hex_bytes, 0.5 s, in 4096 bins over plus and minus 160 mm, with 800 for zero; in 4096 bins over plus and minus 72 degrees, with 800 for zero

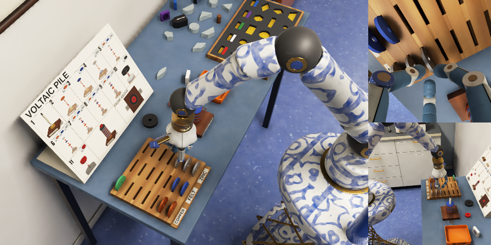R -17 1095 661, -5 100 1, -4 -2 100, 14, tips 0 -15 146, 13 7 147, -13 8 146. Base. Camera 1171, 0 82 57, 100 0 0

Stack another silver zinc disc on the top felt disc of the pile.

8077DC8BE8027CC807E63800800800800800800800800800800800800
